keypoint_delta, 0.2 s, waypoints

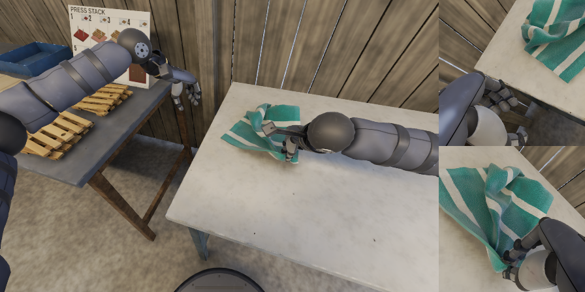R 200 425 340, 0 100 0, 17 0 99, 0, tips 11 36 125, 24 47 125, 7 53 127, -10 43 56, -22 42 51. L -103 360 501, 0 100 0, -78 -1 -63, 37, tips 15 -21 125, 21 -73 126, 4 -73 125, -13 -74 121, -28 -76 109. Base. Head 0 49. Camera 485, 0 75 66, 100 0 0

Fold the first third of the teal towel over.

R500502494499500501501500500t510546475i493480490m496476486r500500500l500500500 L503502500501501502502500501t500500500i500500500m500500501r500500500l500501500 B500500500
